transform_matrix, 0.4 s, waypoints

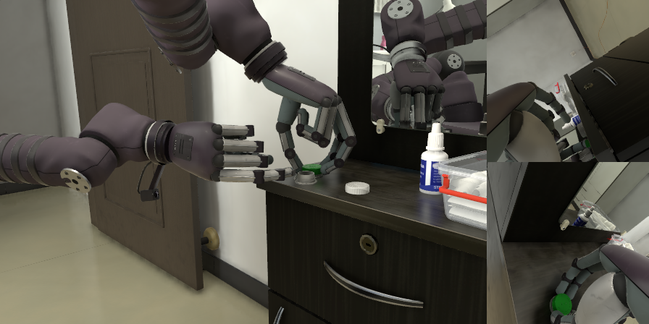R 684 -407 641, 4 -3 -100, 38 -93 4, 22, tips 15 23 139, 24 59 140, 6 62 140, -9 37 58, -23 35 52. L 638 -370 645, 75 -64 -14, 65 76 1, 43, tips 15 -1 139, 15 -83 141, 7 -35 80, -9 -32 70, -22 -32 63. Camera 92 -680 789, 81 54 -21, 55 -84 -4
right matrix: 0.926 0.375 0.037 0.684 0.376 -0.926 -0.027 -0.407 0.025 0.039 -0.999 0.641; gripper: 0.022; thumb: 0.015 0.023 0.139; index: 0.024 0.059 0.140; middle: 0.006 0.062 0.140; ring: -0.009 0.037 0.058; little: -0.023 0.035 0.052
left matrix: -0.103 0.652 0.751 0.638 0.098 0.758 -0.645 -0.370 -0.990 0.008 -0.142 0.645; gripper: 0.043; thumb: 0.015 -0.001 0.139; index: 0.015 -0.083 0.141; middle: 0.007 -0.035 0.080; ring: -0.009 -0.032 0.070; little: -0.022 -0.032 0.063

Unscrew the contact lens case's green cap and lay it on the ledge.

right matrix: 0.797 0.603 0.041 0.690 0.604 -0.797 -0.015 -0.404 0.024 0.037 -0.999 0.641; gripper: 0.007; thumb: 0.016 0.038 0.136; index: 0.022 0.052 0.138; middle: 0.006 0.053 0.137
left matrix: -0.106 0.639 0.762 0.638 0.097 0.769 -0.631 -0.378 -0.990 0.008 -0.143 0.641; middle: 0.007 -0.035 0.079; little: -0.022 -0.032 0.062
